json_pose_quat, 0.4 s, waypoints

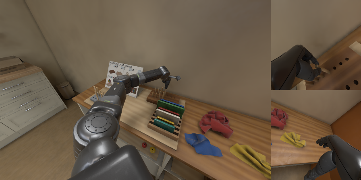R 503 -190 312, 0 0 -100, 100 0 0, 96, tips 15 -12 123, 21 106 124, 4 106 125, -13 107 122, -28 104 102. L 617 515 148, 7 3 -100, -90 -42 -8, 1, tips 16 -35 124, 16 -56 126, 6 -45 63, -10 -43 56, -22 -42 51. Base. Head 60 36. Camera 46 76 612, 40 70 -59, 86 -51 -2
{"right": {"position": [0.503, -0.190, 0.312], "rotation": [0.001, -0.707, -0.707, 0.001], "gripper": 0.096, "thumb": [0.015, -0.012, 0.123], "index": [0.021, 0.106, 0.124], "middle": [0.004, 0.106, 0.125], "ring": [-0.013, 0.107, 0.122], "little": [-0.028, 0.104, 0.102]}, "left": {"position": [0.617, 0.515, 0.148], "rotation": [0.031, -0.842, 0.538, -0.023], "gripper": 0.001, "thumb": [0.016, -0.035, 0.124], "index": [0.016, -0.056, 0.126], "middle": [0.006, -0.045, 0.063], "ring": [-0.010, -0.043, 0.056], "little": [-0.022, -0.042, 0.051]}, "base": [0.000, 0.000, 0.000], "head": [1.041, 0.625]}

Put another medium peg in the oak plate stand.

{"left": {"position": [0.617, 0.515, 0.155], "rotation": [0.030, -0.842, 0.538, -0.021], "gripper": 0.000, "thumb": [0.017, -0.048, 0.120], "index": [0.019, -0.041, 0.120]}}
